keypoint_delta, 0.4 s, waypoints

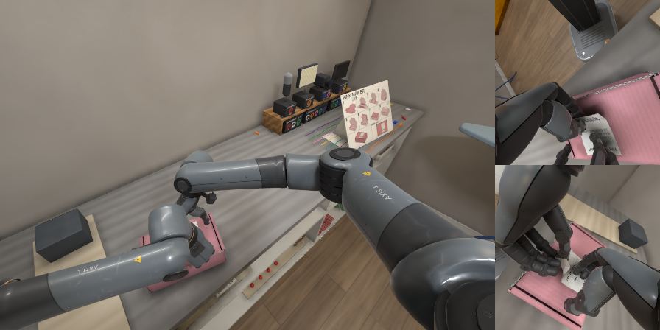R -163 578 379, 28 96 6, -88 28 -39, 48, tips 17 13 123, 26 77 124, 6 79 124, -16 81 121. L -158 572 314, -28 70 66, -63 -65 42, 0, tips 18 -36 123, 24 -53 125, 6 -49 122, -13 -50 121. Base. Camera 1475, 0 65 76, 100 0 0

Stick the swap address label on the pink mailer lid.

R502510500510496506496502498t500500500i501512501m500503501r500500500 L502494500483483511517517489t499511501i501481498m500482501r499485500 B500500499
